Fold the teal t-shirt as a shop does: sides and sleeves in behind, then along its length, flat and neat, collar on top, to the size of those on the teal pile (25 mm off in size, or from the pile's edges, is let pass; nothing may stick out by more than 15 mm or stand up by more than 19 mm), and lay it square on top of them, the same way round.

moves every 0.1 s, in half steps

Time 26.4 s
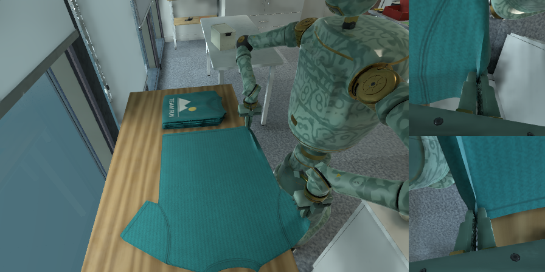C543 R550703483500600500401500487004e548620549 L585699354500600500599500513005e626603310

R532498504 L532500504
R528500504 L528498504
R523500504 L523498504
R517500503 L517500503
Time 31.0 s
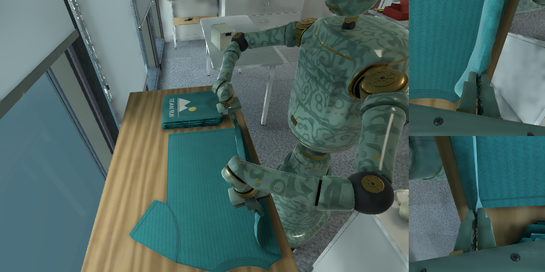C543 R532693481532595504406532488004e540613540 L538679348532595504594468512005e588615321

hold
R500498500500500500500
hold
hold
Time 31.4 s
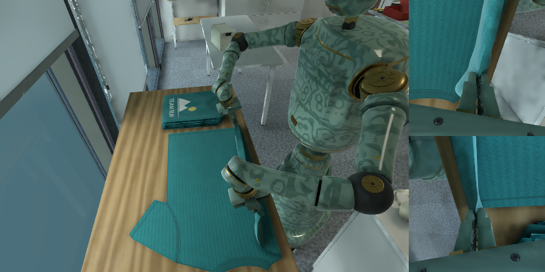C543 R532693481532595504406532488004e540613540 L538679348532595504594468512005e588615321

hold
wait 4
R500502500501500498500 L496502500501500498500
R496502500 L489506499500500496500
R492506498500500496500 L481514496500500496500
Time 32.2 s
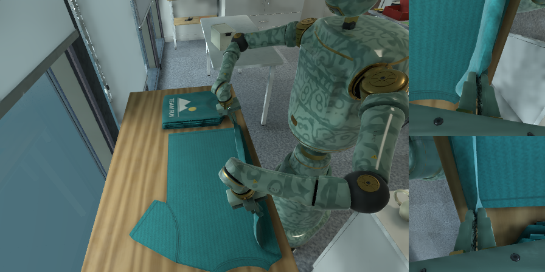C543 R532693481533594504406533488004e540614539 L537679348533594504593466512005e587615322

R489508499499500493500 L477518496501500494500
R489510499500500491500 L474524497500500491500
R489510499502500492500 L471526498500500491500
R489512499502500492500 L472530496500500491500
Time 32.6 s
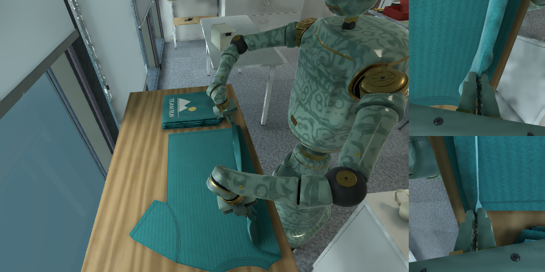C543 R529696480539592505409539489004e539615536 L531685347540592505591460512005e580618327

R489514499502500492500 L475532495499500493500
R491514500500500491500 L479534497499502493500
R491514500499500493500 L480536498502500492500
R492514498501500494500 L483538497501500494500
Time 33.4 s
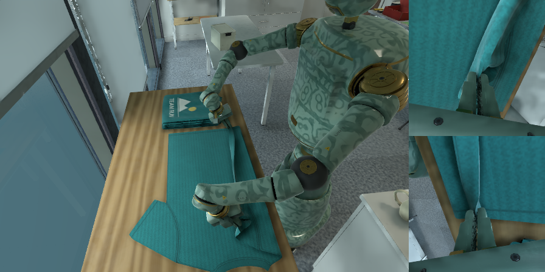C543 R525702480547588506412547489004e537619528 L524700346547588506587453512005e567627344

R498508499 L498516499
R500502500 L500508500
hold
hold
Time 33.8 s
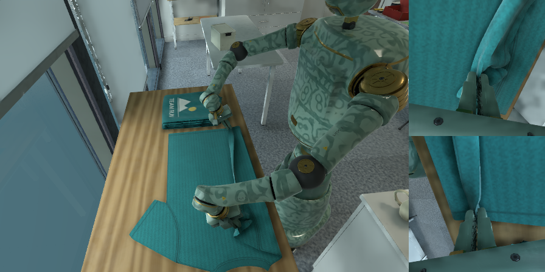C543 R525703480547588506412547489004e537620527 L524702346547588506588453511005e566628346

hold
R498498499500500500510 L498498499500500500506
R497496501500500500516 L496496500500500500516
R496494500 L496494500
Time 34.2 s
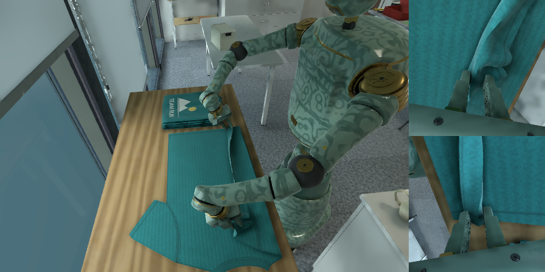C543 R525702480546588506412547489020e537619527 L523702346547588506588453511021e566628346

R496494500500500500511 L497494501500500500510
L496496500
R496496500 L494496499501500503503
R489496499498500508500 L489496499500500509500
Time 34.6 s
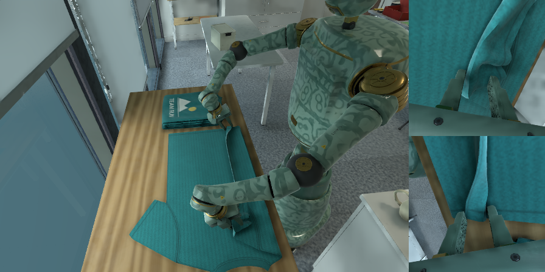C543 R523702480546589506412546489031e537619527 L522701346545589506588454511034e565627347

R481496496498500515504 L481496496498500515500
R479496497498500520500 L479496497497500517500
R474496497496500519500 L476496498496500519504
R474496497496500519500 L476496498496500519500
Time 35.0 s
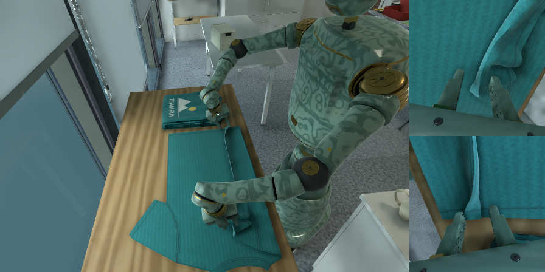C543 R518701479534594504407534488035e537617529 L517700345534594504593466512038e567626343

R477496496498500520504 L477496496498500520500
R477496496498500520500 L477496496498500520500
R477494496496500519500 L477494496498500520503
R476484498496500519500 L476484498498500520500
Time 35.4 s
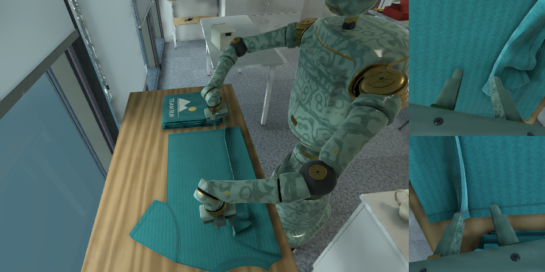C543 R513700478521598503403521488039e537616532 L512699344520598503597479513041e570626339

R476474498496500519500 L476474498496500519500
R477468496496500519500 L476468498496500519500
R477468496498500520503 L477468496498500520500
R474468497498500520500 L475468495498502520500
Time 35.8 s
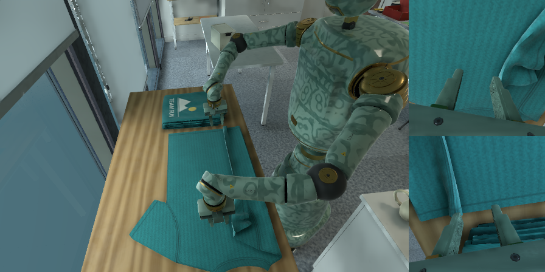C543 R508694478506600501401507487042e538612535 L507693344506600501599494513041e574624335

R477466496497500517500 L477468496497500517500
R483460497499500511500 L483462497499500511500
R491456500 L489456499
R493452501 L493452501
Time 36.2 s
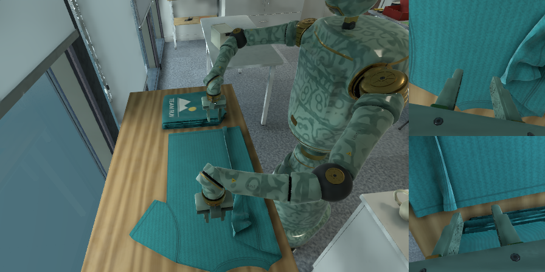C543 R505685477500600500401500487042e537608537 L503684343500600500599500512041e575621332

R493454501 L493452501
R494454499 L493452501
R494456499 L494454499
R497472501 L497470498
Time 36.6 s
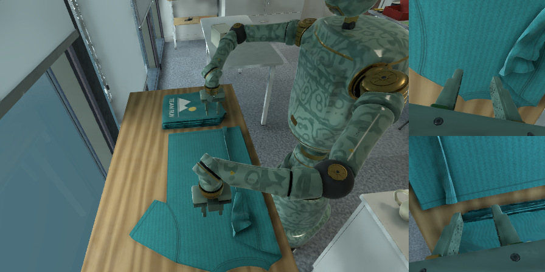C543 R503676477500600500401500487042e537602538 L502675343500600500599500512041e574616331

R500488500
R500498500
hold
L502500501500500500503
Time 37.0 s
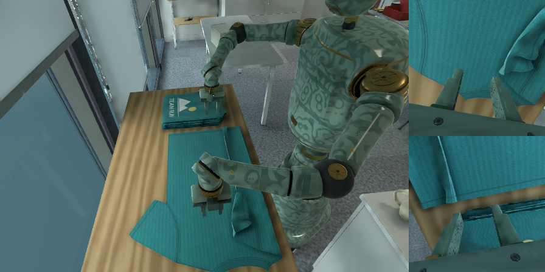C543 R503675477500600500401500487042e537601538 L502674343500600500599500512041e573616331

R504502500 L505500503500496500500
R506504501 L509504505500492500500
R508506502 L515506506500486500500
R508508502 L520510509500482500503
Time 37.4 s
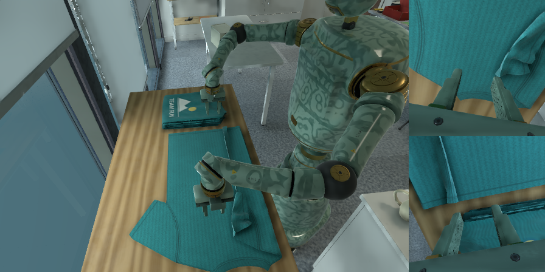C543 R504676477500600500401500487042e537602538 L504675344500600500598500520047e575616330

R512512502 L526512510500476500500
R515516502 L532516513500470500503
R518518501 L536516518500466500500
R519518504 L538518519500464500503
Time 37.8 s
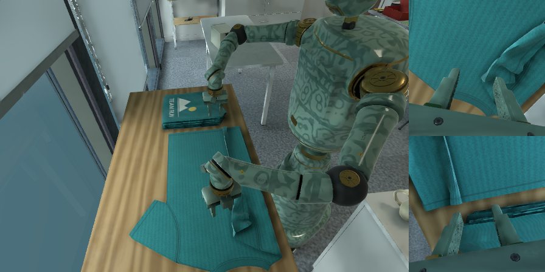C543 R507680477500600500401500487042e537604539 L510679347500600500591500541053e579617327

R519518504 L539520517500464500500
R520520502 L539520517500464500500
R520520502 L539518517500462500500
R519518504 L540518518500462500505
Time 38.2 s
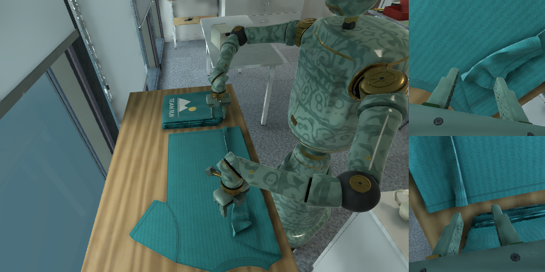C543 R511684478500600500401500487042e538606540 L518683351500600499577501564058e584618324

R519518504 L540518518500464500500
R519518504 L540520518500464500503
R519518504 L538520519502464501500
R519520504 L539520517502464501503
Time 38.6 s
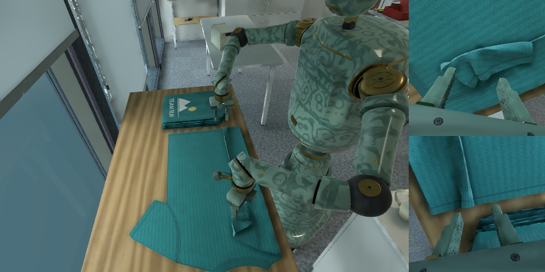C543 R515688479500600500401500487042e539608541 L527688354499600500557500582064e589618321

R520520502 L539518517500462500500
R520520502 L539518517500462500500
R517518503 L538518519500464500500e513496493
R517518503 L538520519501464498505
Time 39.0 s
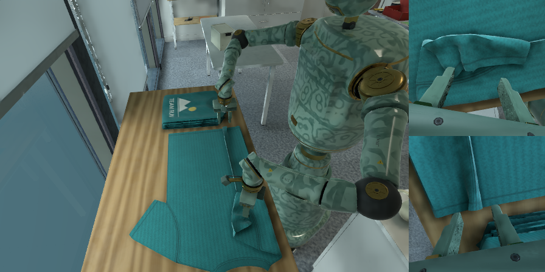C543 R518692479500600500401500487042e540611542 L534691358499600500536501593064e593619320

R517518503 L536518518500466500500
R517516503 L533516514500468500500
R515514502 L528512511500474500500
R511510501 L522510510500478500500
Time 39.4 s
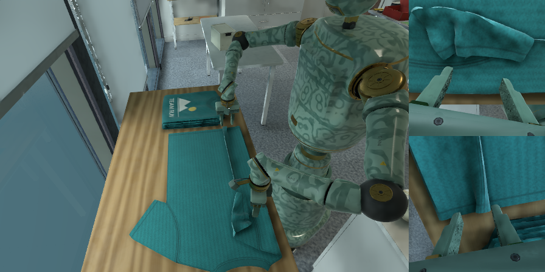C543 R521696480500600500401500487042e541613543 L541695361500600499511501599069e596619319

R506508501 L517508507500484500500
R506506501 L512508507500490500503
R504510500 L505510503
R502516501 L502516501
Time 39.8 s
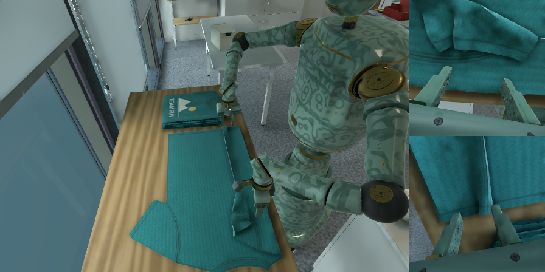C543 R522698480500600500401500487042e542614543 L543697362500600500505501600072e597620319

R500524500 L501524498
R500530500 L502530501
R500528500 L502528501
R502520501 L500520500
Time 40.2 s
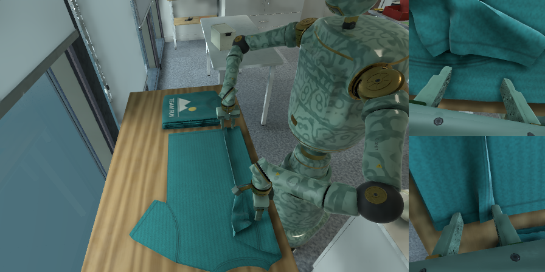C543 R522704480500600500401500487042e542617541 L543703362500600500505500600072e597622320

R500510500
L500502500
hold
hold
R496498500 L493498501
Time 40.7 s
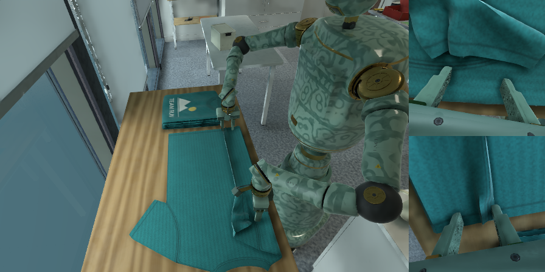C543 R522705480500600500401500487042e542618541 L543704362500600500505500600072e596623320

R491498500 L487496499
R489500499 L482494499
R489500499 L481496501
R488500498 L478498502
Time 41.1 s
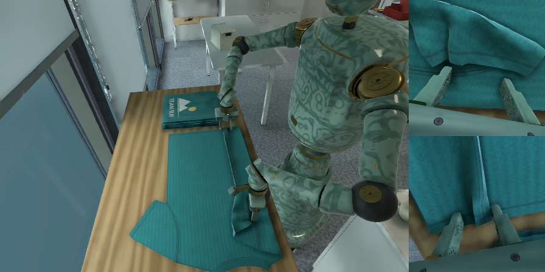C543 R520705480500600500401500487042e542618540 L540703362500600500505500600072e594623321

R483498497 L475498500
R481498496 L470498500
R481500496 L470498500
R483500497 L473500499500500500497
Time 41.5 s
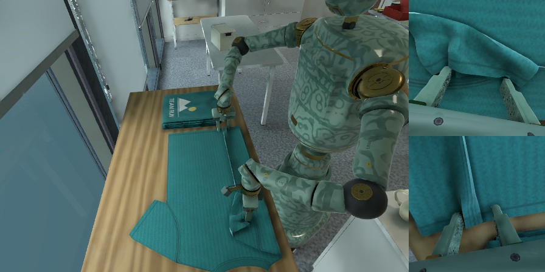C543 R517705479500600500401500487042e541618538 L534703362500600500505500600072e591624323

R483500497 L473500499500500500496
R482500499 L471498498
R482500499 L470498500500500500503
R482498499 L470498500
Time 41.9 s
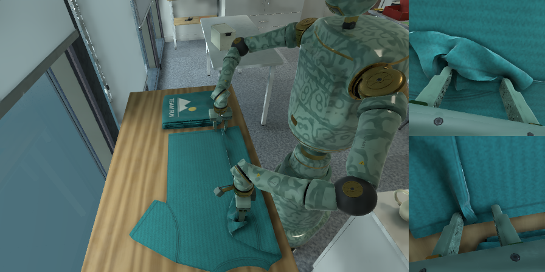C543 R512705479500600500401500487042e540618537 L527703361500600500505500600071e587625326

R483498497 L472500501
R481500496 L473500499
R481500496 L473498499
R483500497 L471498498
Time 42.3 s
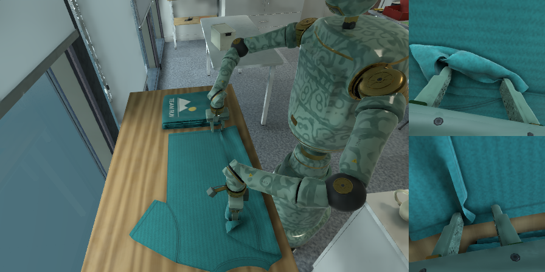C543 R509705478500600500401500487042e539618535 L521703361500600500505500600071e583626329

R483500497 L470500500
R482500499 L470500500
R482500499 L475498500
L484498500
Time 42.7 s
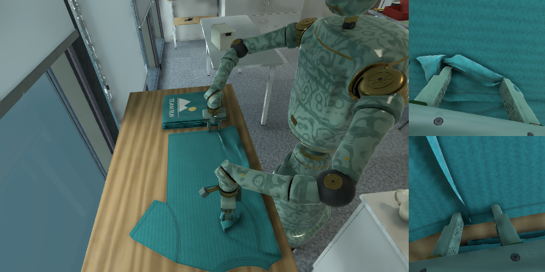C543 R505705478500600500401500487042e538618532 L515703361500600500505500600071e578627333

R498498499
hold
hold
hold
hold
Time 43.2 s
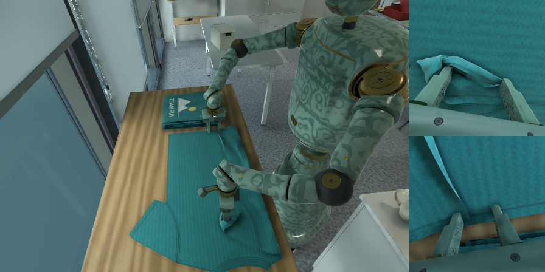C543 R504705477500600500401500487042e538618532 L514703361500600500505500600071e578627333

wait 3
R506500501 L494500499
R512502502 L485500498
R515502502 L479498500
R515500502 L479498500
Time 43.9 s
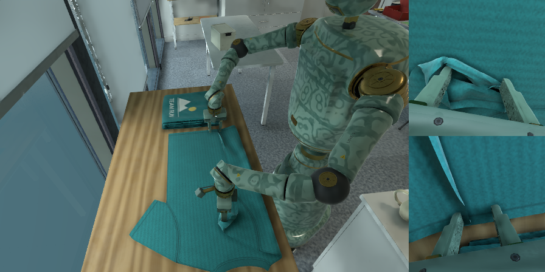C543 R506705478500600500401500487042e539618533 L512703361500600500505500600071e576627335

R515498502 L480498498
R514498503 L482498499
R514500503 L482498499
R515500502 L480498498
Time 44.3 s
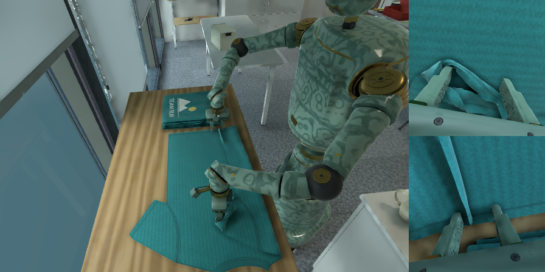C543 R509705478500600500401500487042e539618535 L508703361500600500505500600071e573628337

R515500502 L480500498
R515498502 L480500498
R515498502 L482500499
R513498501 L484498500
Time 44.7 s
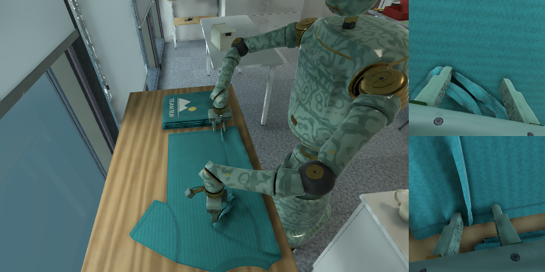C543 R512705478500600500401500487042e540618536 L503703360500600500505500600071e570628341

R508500502 L490498501
L496498500
hold
hold
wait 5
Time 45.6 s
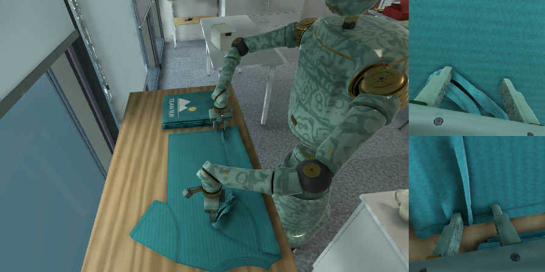C543 R513705479500600500401500487042e540618537 L502703360500600500505500600071e569628342

hold
R506498501 L494500499
R511498501 L485500498
R511500501 L482500499
R511500501 L481500501
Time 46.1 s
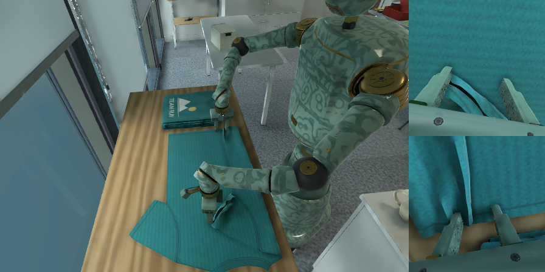C543 R514705479500600500401500487042e540618538 L500703360500600500505500600071e567628344

R506492501 L482500499
R502486501 L482500499
R500482500 L482500499
R500482500 L480500498
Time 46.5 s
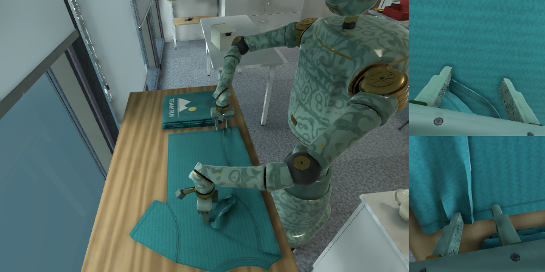C543 R515704479500600500401500487042e540617539 L496704360500600500505500600071e564628349

R500482500 L480500498
R498482499 L482500499
R494474499 L481494501
R487468499 L484486500
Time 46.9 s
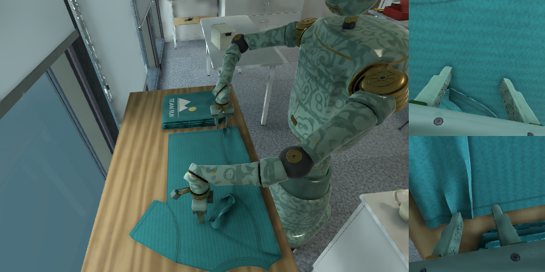C543 R514699479500600500401500487042e540614539 L491704360500600500505500600071e560627355

R485464498 L496476500
R485464498 L508470502
R488464498 L515468502
R488464498 L517468503
